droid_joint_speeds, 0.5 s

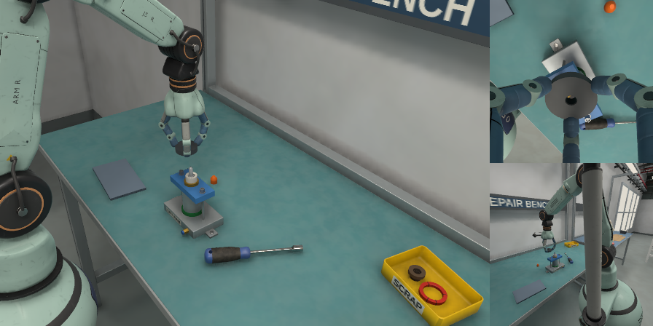R joints -6 4 116 -1 51 70, 384 44 1045, 0 1 -100, 46 -89 0, 45, tips 0 -31 146, 27 15 145, -27 15 146. Torso joints 278. Base. Camera -123 -710 1591, 57 61 -55, 74 -67 3

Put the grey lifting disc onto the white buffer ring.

[0.22, -0.09, 0.14, 0.04, -0.05, -0.24, 0.78, 0.000, 0.000, 0.000, 0.000, 0.000, 0.000, 0.000, 0.000, 0.000, 0.000, 0.000, 0.000, 0.000]
